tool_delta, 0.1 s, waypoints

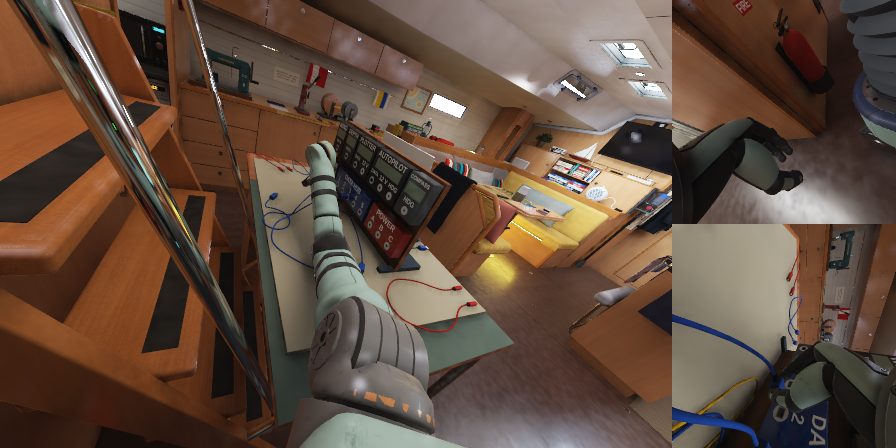R 78 326 778, 62 75 24, -36 0 93, 3, tips 12 30 104, 13 53 105, 6 38 53. L -70 863 -427, 0 100 0, 90 0 -43, 22, tips 12 -22 104, 18 -57 105, 4 -57 105. Base. Head -75 27. Camera 1233, 16 51 84, 95 -30 0

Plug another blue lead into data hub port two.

R491497507502503506497t501513496i502486495m500499501 L500501501500499500501t500500500i500499500 B500499501 E500501
